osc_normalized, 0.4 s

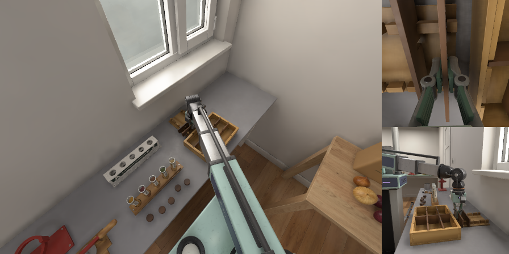R 407 587 34, 0 0 -100, 0 -100 0, 7. Base. Head 44 57. Camera 6 218 856, 40 38 -84, 69 -73 0

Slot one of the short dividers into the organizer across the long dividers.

[0.000, 0.000, 0.056, 0.000, 0.000, 0.000, 1.00, 0.000, 0.000, 0.000, 0.000, 0.000]
